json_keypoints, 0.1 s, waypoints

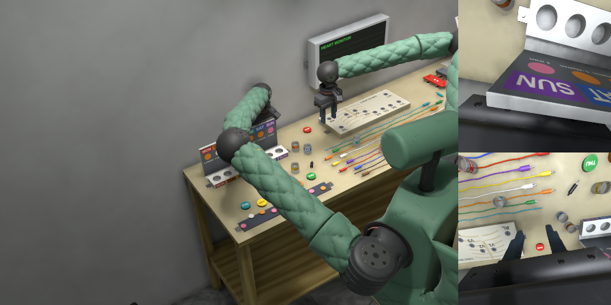R 639 -322 153, -1 0 -100, 19 98 0, 45. L 870 -179 52, 0 0 -100, 27 96 0, 31. Base. Camera -366 1003 1279, 63 -49 -61, -68 -72 -12
{"right": {"points": [639.6, -322.3, 273.0, 632.3, -354.1, 153.0, 644.9, -290.3, 152.9]}, "left": {"points": [870.6, -179.1, 172.1, 876.9, -154.0, 52.1, 863.3, -203.3, 52.0]}, "base": [0.0, 0.0, 0.000]}

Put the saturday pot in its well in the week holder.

{"right": {"points": [651.3, -301.2, 253.8, 646.4, -333.6, 133.9, 656.0, -269.4, 133.7]}, "left": {"points": [870.6, -177.9, 193.5, 876.7, -155.8, 73.4, 864.4, -200.5, 73.5]}, "base": [0.1, -0.1, 0.000]}
